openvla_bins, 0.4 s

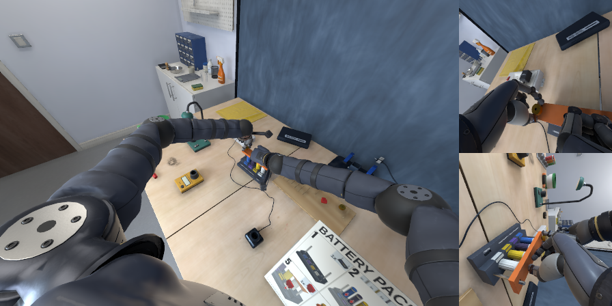R 158 33 770, 39 12 91, -81 -42 40, 2, tips 15 35 124, 16 59 125, 6 44 74, -10 40 66, -21 39 59. L 91 -30 825, 0 70 71, -20 70 -69, 3, tips -1 -34 125, 30 -59 125, 7 -45 70, -10 -42 62, -22 -40 56. Base. Head 29 46. Camera 687, 0 -70 -71

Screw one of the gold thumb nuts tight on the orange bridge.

128 128 128 128 128 128 7 128 128 128 128 128 128 128 128 128 128 128 128 128 128 128 128 128 128 128 128 128 42 143 134 128 115 123 128 128 128 128 128 128 128 128 128 128 128 128 128 128 128
